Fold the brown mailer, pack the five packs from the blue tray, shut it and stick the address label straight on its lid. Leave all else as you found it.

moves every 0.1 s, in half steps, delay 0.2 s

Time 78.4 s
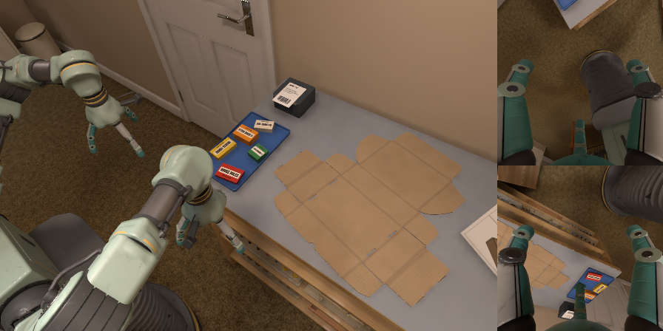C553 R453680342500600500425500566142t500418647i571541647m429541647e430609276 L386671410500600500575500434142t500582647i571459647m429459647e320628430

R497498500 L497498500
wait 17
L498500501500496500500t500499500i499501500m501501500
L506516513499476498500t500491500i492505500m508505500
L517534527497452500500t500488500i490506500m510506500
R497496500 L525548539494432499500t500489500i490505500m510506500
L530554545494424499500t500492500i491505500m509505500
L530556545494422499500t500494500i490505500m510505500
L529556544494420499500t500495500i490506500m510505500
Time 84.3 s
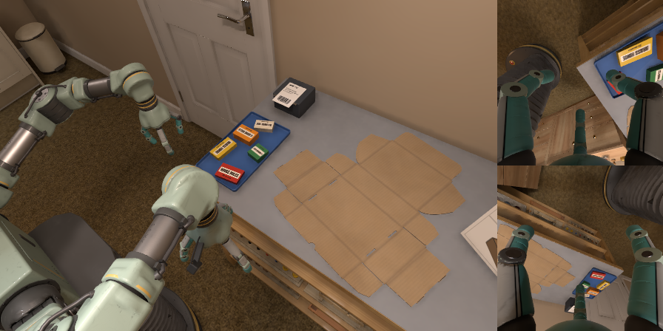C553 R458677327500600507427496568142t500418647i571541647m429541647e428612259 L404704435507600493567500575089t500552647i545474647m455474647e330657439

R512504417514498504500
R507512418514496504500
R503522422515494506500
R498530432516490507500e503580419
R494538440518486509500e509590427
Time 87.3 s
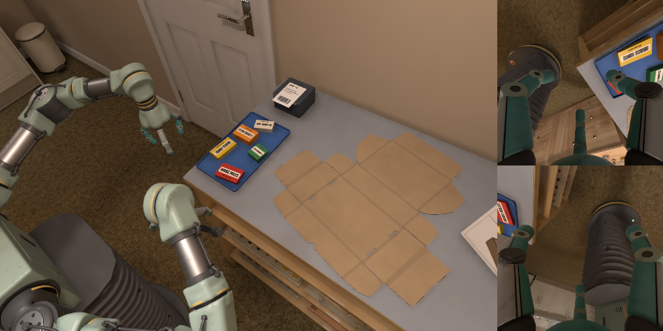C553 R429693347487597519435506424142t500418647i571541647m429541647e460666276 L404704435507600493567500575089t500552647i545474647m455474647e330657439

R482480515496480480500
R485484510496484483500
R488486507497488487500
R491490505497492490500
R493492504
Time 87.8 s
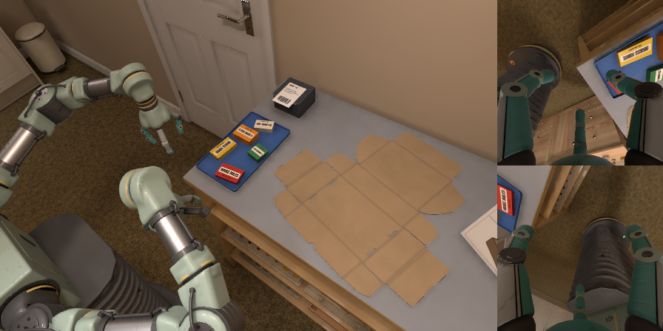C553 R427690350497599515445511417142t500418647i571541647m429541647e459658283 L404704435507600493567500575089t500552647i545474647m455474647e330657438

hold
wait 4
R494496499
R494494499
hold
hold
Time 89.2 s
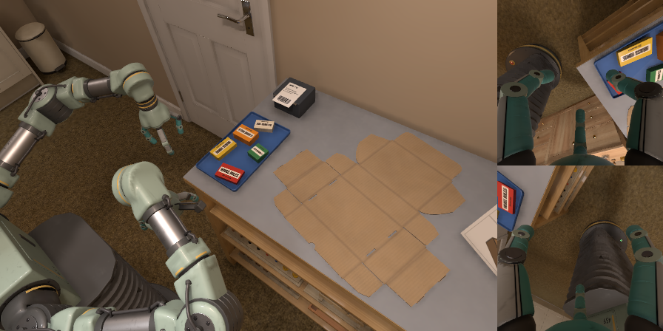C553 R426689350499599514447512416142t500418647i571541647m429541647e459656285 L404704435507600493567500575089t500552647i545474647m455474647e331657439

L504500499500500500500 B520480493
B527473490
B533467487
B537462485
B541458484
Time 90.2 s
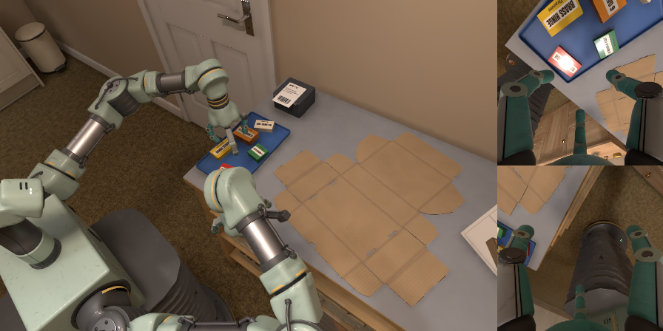C553 R483689340500599514439512422142t500418647i571541647m429541647e506656273 L470704427507599493574500567089t500552647i545474647m455474647e392657438

B548451480
B546453482
B543456483
B539460485
B535465486
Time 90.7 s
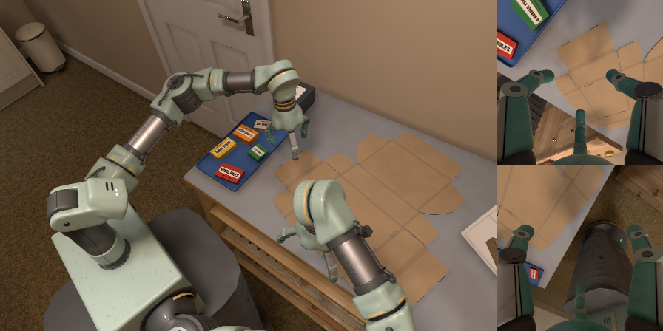C553 R520689330501599514434512426142t500418647i571541647m429541647e538656262 L513704418506600492578500562089t500552647i545474647m455474647e436657434

B529470488
B523476491
B517483494
B510490496
hold
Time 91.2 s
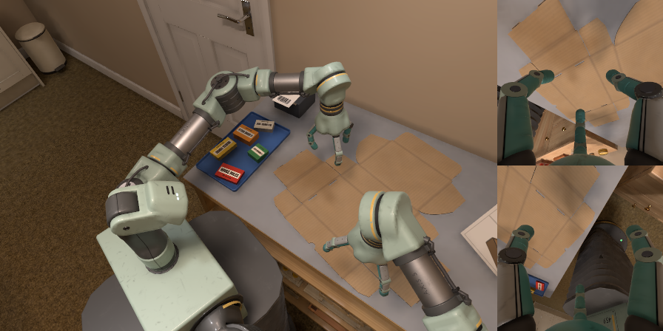C553 R538689324502599515431512428142t500418647i571541647m429541647e556656254 L534704412506600492580500559089t500552647i545474647m455474647e461657431

hold
hold
hold
hold
hold
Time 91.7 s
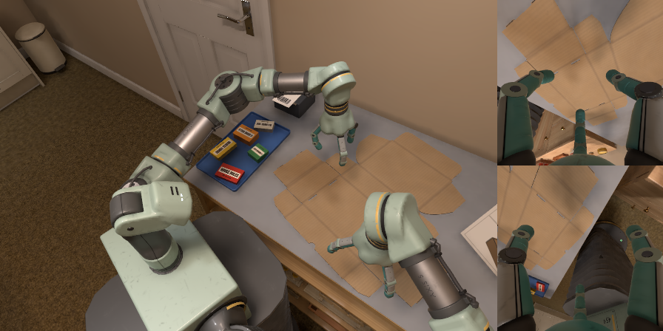C553 R538689324502599514431512429142t500418647i571541647m429541647e557656254 L534704412506599492581500559089t500552647i545474647m455474647e463657430

hold
hold
R471520527499508498500t500502500i499499500m501499500 L508530472504500505500
R448544554496514498500t500510500i492495500m508495500 L524564444508500506500
R429564575496520498500t500512500i490494500m510494500 L534600425512502511500
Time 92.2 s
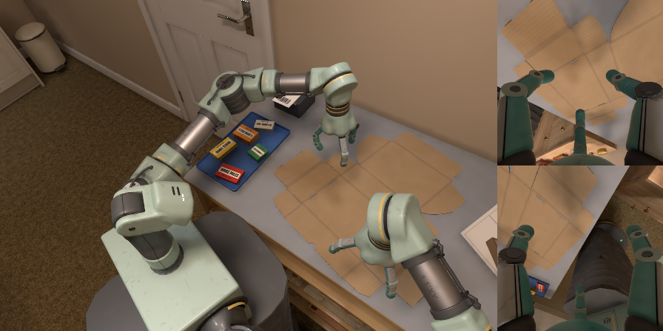C553 R537691326502599514430512430142t500419647i570540647m430540647e557656254 L535706410505600493581500559089t500552647i545474647m455474647e464657430

R423570582496522498500t500511500i490495500m510495500 L533614431512500511500
R419572583496522498500t500507499i491495499m509495499 L523624447510500509500
R416572583495522497500t500506500i491495500m509495500 L513624463508500506500
R416570583495522497500t500505500i491494500m509494500 L503592479
R416570583497522497500t500506500i490494500m510494500 L499550490
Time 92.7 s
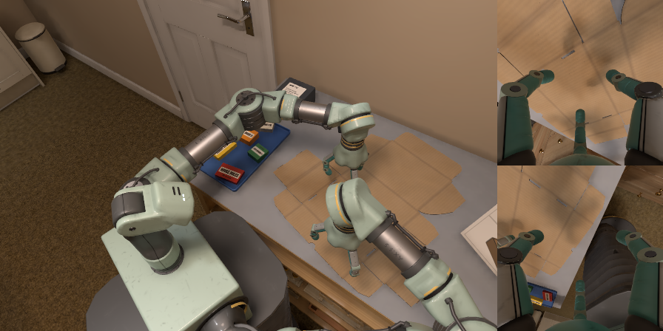C553 R522705342506599509420510441111t500435647i554531647m446531647e561662281 L541730398498600500581502559089t500552647i545474647m455474647e475669421

R420572582497522497500t500507500i490494500m510494500
R422578578497522497500t500508500i490495500m510495500
R429586575496520498500t500508500i490494498m510494498
R437596565499516498500t500508500i490494495m510494495
R450608555499510498500t500508500i490494491m510494491
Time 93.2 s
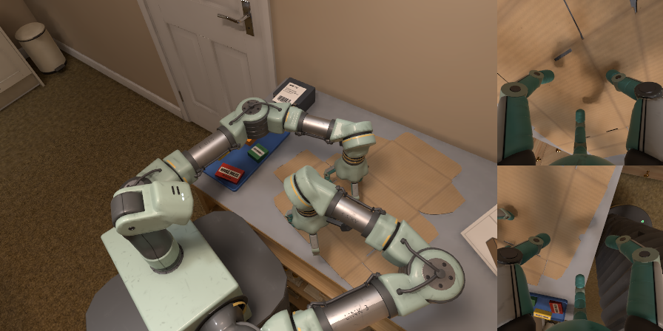C553 R508720357509599506413511452085t500444647i542524647m458524647e555671309 L541734397498600501581502559089t500552647i545474647m455474647e476673420

R462610542t500508500i488493488m512493488
R475582526t500511495
Rt500512491i497498494m503498494
Rt500512489i499499498m501499498
Rt500512492i497498498m503498498
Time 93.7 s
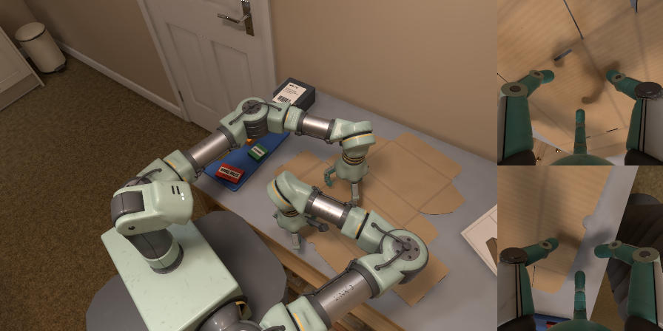C553 R501739365510599504411511456051t500461641i527515633m473515633e550684320 L541734398498600500581502559089t500552647i545474647m455474647e476673420

Rt500511498i489494495m511494495
Rt500499500i499500500m501500500
R499498498t500498497i502502501m498502501
Rt500499496i505503502m495503502
Rt500501498i503502501m497502501
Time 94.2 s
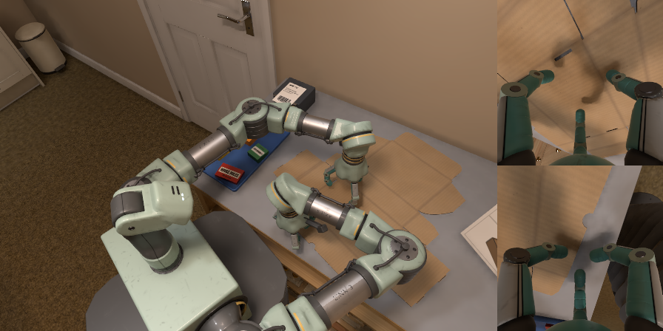C553 R501739365510599505411511456040t500469635i523513631m477513631e550684320 L541734398498600500581502559089t500552647i545474647m455474647e476673420

Rt500501500
hold
Rt500500499 L499502498
L499520498
L499540498
L499544498
L499536498
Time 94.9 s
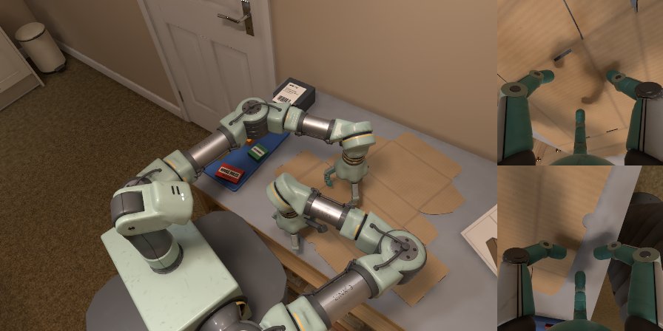C553 R501739365510599505411511456044t500470632i526515632m474515632e550684320 L541736397498600500581502559089t500552647i545474647m455474647e476675420

L497524500
L496526498
L497526500
L497526500
Lm500500501
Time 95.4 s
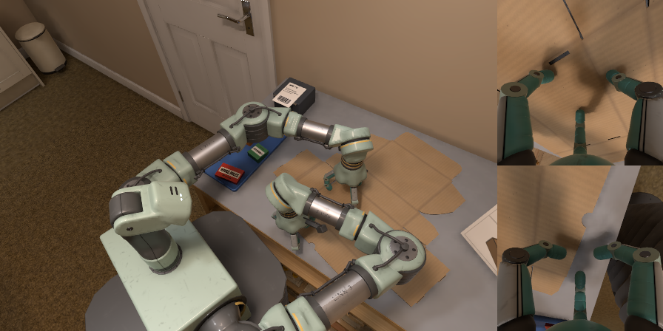C553 R500739365510599505411511456044t500470632i526515632m474515632e550684320 L542740397499600500581501559089t500552647i545474647m455474646e476677420

hold
Lt500501499
Li501501500
Lt500501500
hold
R503498500 Li500501501m499500502
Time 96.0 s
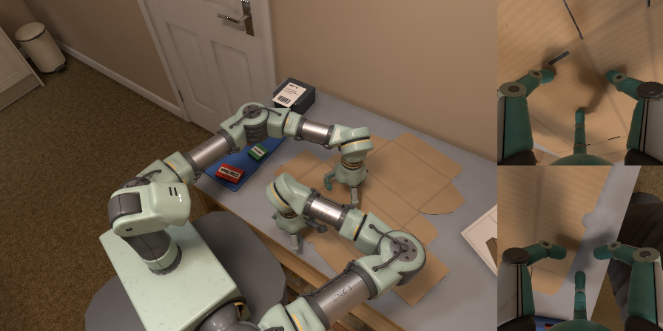C553 R501739365510599505411511456044t500470632i526515632m474515632e550685320 L542740397499600499581501559089t500552646i545474646m455474646e476678420

R504498499
hold
hold
Lt500500501m499500502
hold
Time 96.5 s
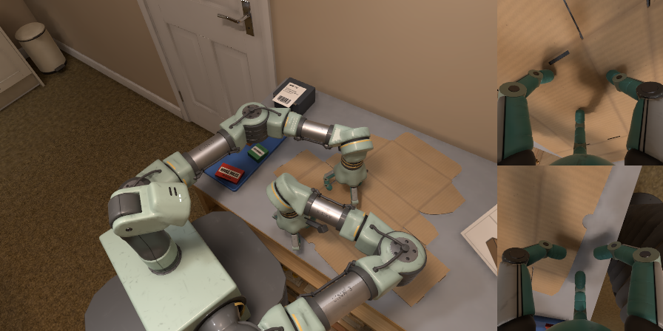C553 R501739365510599505411511456044t500470632i526515632m474515632e550684319 L542740397499600499581501559089t500552647i545474646m455474646e476678420

hold
Li500501501
R502500499
R502510499 Lm498500502
R503520500e502526493
R503530500e497528497
R504530502e499526496
R509522508e502520493
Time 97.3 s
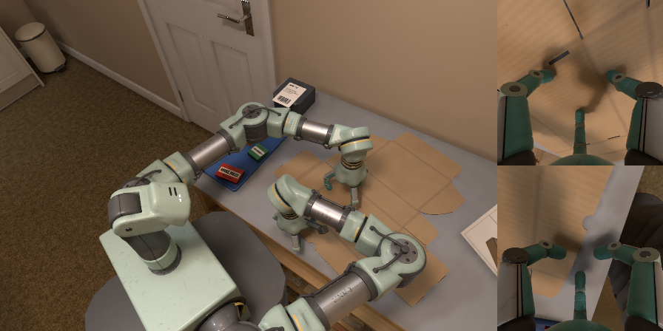C553 R501741365510599504411511456044t500470632i526515632m474515632e550687319 L542740397499600499581501559089t500552647i545474647m455474647e476678420

R517512512e502510493
R523504515
R524502516503500500500 Li501501501
R519496513513498503500
R514492507527498504500i501500501 Lm497500501
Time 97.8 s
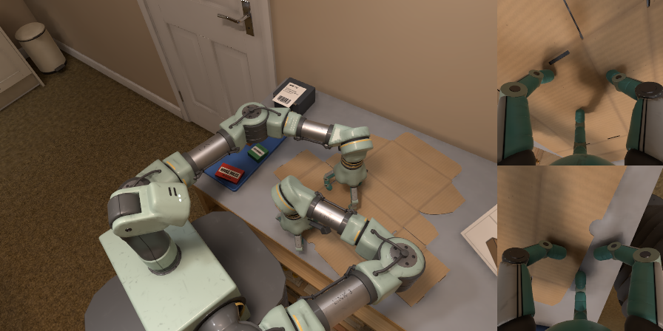C553 R504744367509599505411511456044t500470632i525515632m476519632e550689318 L542740397499600499581501559089t500553647i545474647m455474647e476678420

R511488504535498505500i502499501m498497501
R510484502541500505500i502499502m498494501
R510482502542500507500
R509482505540498508500m498491500
R509486508529486507500m498490499 Li501500500
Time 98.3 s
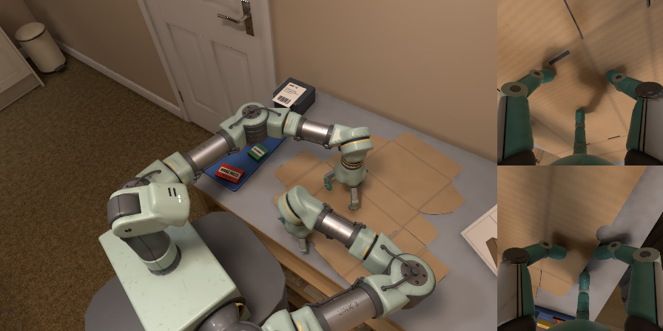C553 R505742368506597525411517457047t500470632i526515633m475523634e554694308 L542740397499600499581501559089t500553647i545474647m455474647e476678420

R508492506517472504500 Lm496499501
R506496508508462501500i499496499m500500499
R508498509504456499500i499494499
R508498509503454500500i498493499
R506498510502456499500i498491498
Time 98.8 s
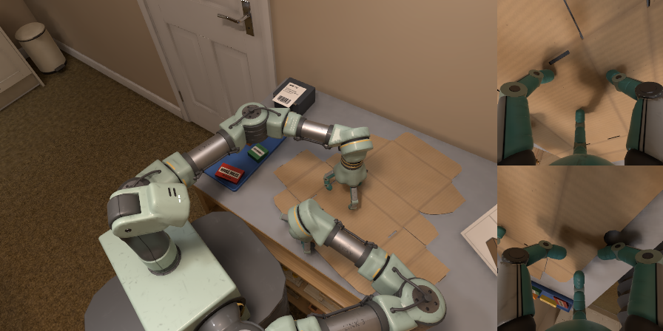C553 R506741369497593537419519444047t500470632i527522634m474514633e556697298 L542740397499600499581501559089t500553647i545474647m455474647e476678420

R502494509500462484500i498489498
R498488507498470470500i499486498
R506472513491476464500i499486497
R520458525481480464500i499485497
R538450536473488471500i500484497
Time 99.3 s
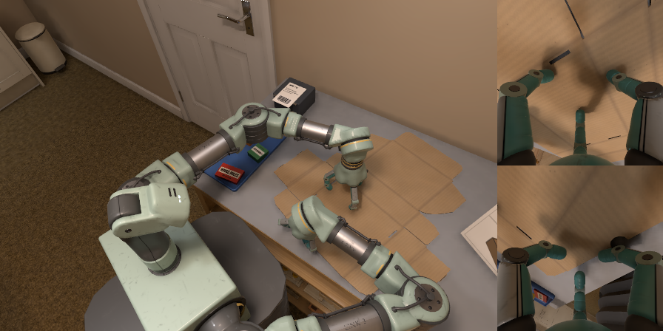C553 R505740369498594534437525426047t500470632i525524633m474515632e557692302 L542740397499600499581501559089t500553647i546474646m454474646e476678420

R549452537471496477500i500482496 Lt500498500i501498501
R563458523480508488500i501481496 Lt500497500i501497501m498495501
R573470497486518499500i502492499 Li501496501
R580478475494524505500i501505502 Lt500497500m498494501
R585484468498526507500i501508502 Lt500497500i501496501
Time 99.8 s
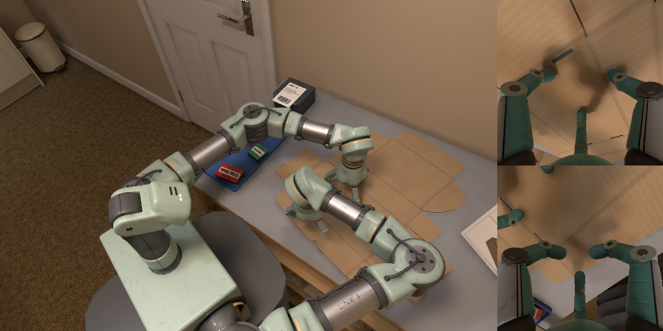C553 R515732374511598517441520422042t500469632i525507630m474515632e555676310 L542740398499600499581501559089t500554647i545475646m453476646e476677420

R588492465499526508500i501507502 Lm499494502
R587500467498524507500 Lt500496500m499493502
R587508464499516506500 Li501495501
R584516466498508504500
R573534481 Li500495501m499492502
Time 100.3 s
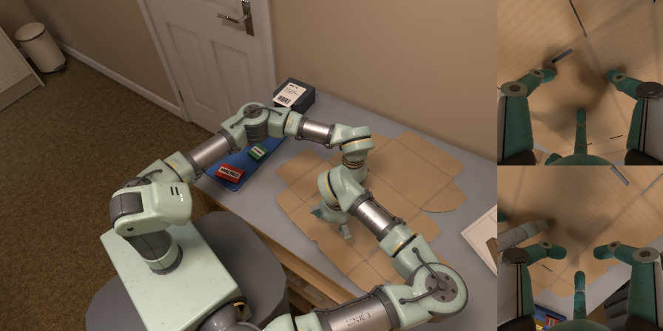C553 R533731367508599514427516433045t500469632i526515633m474515632e560676296 L542740398499600499581501559089t500553647i546475647m454476646e476677420

R557548502 Lm499492501
R535542510
Li500494501m499491501
R505508503
Li500494500m500491501
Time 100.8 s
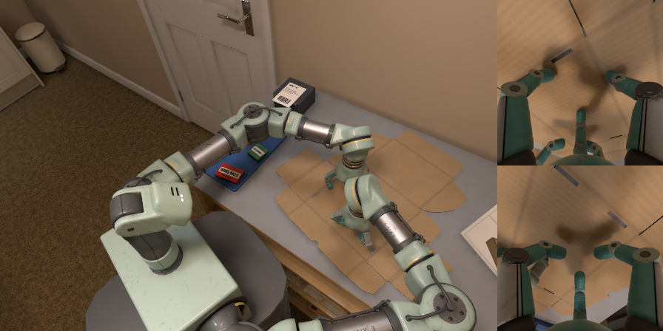C553 R544738366507599514426514434045t500469632i526515633m474515632e561680291 L543740398499600499581501559088t500551647i546475647m454475647e476677420

Lm500490501
Lt500499500
hold
Lm500489501
R496498501
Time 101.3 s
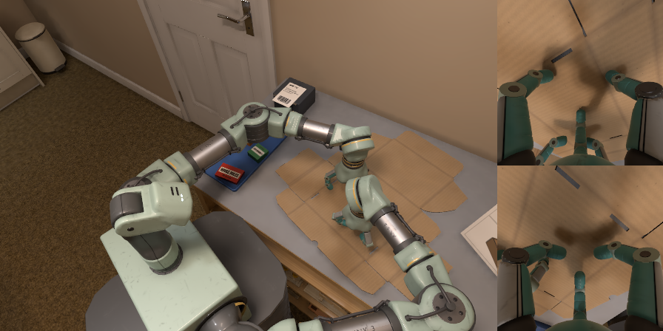C553 R544738366507599514426514434045t500469632i526515633m474515632e561680291 L543740398499600499580501559089t500551646i546473646m454475647e476677420

Lt500500501i499496501
Lt500501500m500489501
Li499497501
Lm500489501
Lm500488501
hold
R477490498499506498500 L489528496
